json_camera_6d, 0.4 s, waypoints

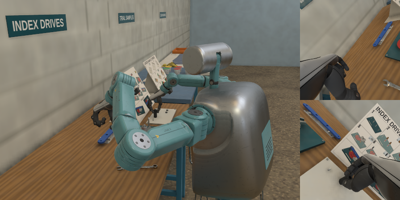R 32 66 1801, 2 96 29, -98 -4 22, 13, tips 15 31 124, 24 57 126, 7 61 125. L -172 112 1132, 3 96 29, 88 12 -47, 27, tips 16 -17 106, 16 -76 108, 6 -43 74. Base. Camera 632, -2 -96 -29
{"right": {"position": [0.032, 0.066, 1.801], "rotation": [-0.221, 0.290, -0.931, -0.975, -0.043, 0.218], "gripper": 0.013, "thumb": [0.015, 0.031, 0.124], "index": [0.024, 0.057, 0.126], "middle": [0.007, 0.061, 0.125]}, "left": {"position": [-0.172, 0.112, 1.132], "rotation": [0.479, -0.263, 0.837, 0.877, 0.115, -0.466], "gripper": 0.027, "thumb": [0.016, -0.017, 0.106], "index": [0.016, -0.076, 0.108], "middle": [0.006, -0.043, 0.074]}, "base": [0.000, 0.000, 0.000]}

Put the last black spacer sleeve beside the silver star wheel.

{"right": {"position": [0.031, 0.054, 1.798], "rotation": [-0.230, 0.287, -0.930, -0.973, -0.050, 0.226], "gripper": 0.000, "thumb": [0.016, 0.038, 0.122], "index": [0.023, 0.052, 0.124], "middle": [0.007, 0.058, 0.124]}, "left": {"position": [-0.172, 0.112, 1.132], "rotation": [0.479, -0.263, 0.837, 0.877, 0.115, -0.466], "gripper": 0.028, "thumb": [0.016, -0.017, 0.107], "index": [0.017, -0.076, 0.108], "middle": [0.006, -0.043, 0.074]}, "base": [0.000, 0.000, 0.000]}
